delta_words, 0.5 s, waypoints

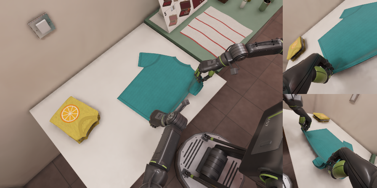R 287 842 461, -7 97 -23, -98 -3 19, 0, tips 16 45 121, 21 58 125, 4 57 124, -12 53 122, -28 56 109. L 62 895 252, 12 99 -9, 79 -15 -60, 0, tips 15 -49 121, 22 -57 126, 3 -54 125, -12 -49 122, -27 -51 109. Base. Camera 942, -4 91 42, 100 4 0

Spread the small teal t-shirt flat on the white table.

R left 23 up 14 away 17 tipnear 5 cw 8 tipright 2t501507497i499491497m500497499r500501500l500500500 L left 8 up 5 away 6 tipnear 2 tipright 3t505473483i497523490m502509494r500500500l500500500 B500500500
